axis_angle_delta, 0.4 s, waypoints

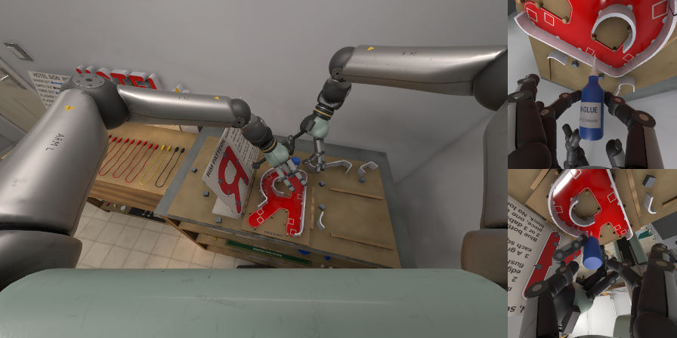R 521 -161 248, -39 35 -85, -70 -72 2, 42, tips 0 -30 145, 23 90 139, 0 30 147, -23 87 140. L 501 -142 190, -8 -61 -79, 97 12 -19, 27, tips 0 24 145, 23 -83 143, 0 -21 146, -23 -84 143. Base. Head 0 55. Camera 129 -1 729, 57 0 -82, 0 -100 0

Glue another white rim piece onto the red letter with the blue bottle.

right position: 1.0 -0.9 2.1; rotation: -0.17 0.95 0.26 0.1; gripper: 4.6; thumb: 0.0 -0.3 0.0; index: 0.0 1.0 -0.7; middle: 0.0 0.2 0.0; ring: 0.0 1.4 -1.0
left position: 0.0 0.0 0.0; gripper: 1.3; thumb: 0.0 -0.8 -0.2; index: 0.0 0.5 0.2; middle: 0.0 1.3 -0.4; ring: 0.0 0.1 0.0
base: 0.0 0.0 0.0
